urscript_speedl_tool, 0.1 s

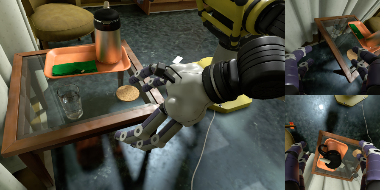R -42 243 922, 0 100 0, 63 0 -78, 202, tips 29 -117 235, 29 116 235, -29 116 235, -29 -116 235. L 10 415 365, -65 70 29, 15 -26 95, 158, tips 29 90 235, 29 -93 235, -29 -93 235, -29 93 235. Camera 960, 5 70 72, 100 -7 0

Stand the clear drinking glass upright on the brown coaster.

speedl(in_tool([0.001, 0.000, 0.000, 0.00, 0.00, 0.00]), a=5) # right
rq_move(0) # right
set_thumb([0.000, 0.000, 0.000]) # right
set_index([0.000, 0.000, 0.000]) # right
set_middle([0.000, 0.000, 0.000]) # right
set_ring([0.000, 0.000, 0.000]) # right
speedl(in_tool([0.055, -0.004, 0.144, -0.20, 0.50, 0.44]), a=5) # left
rq_move(68) # left
set_thumb([0.000, -0.017, 0.000]) # left
set_index([0.000, 0.025, 0.000]) # left
set_middle([0.000, 0.025, 0.000]) # left
set_ring([0.000, -0.025, 0.000]) # left
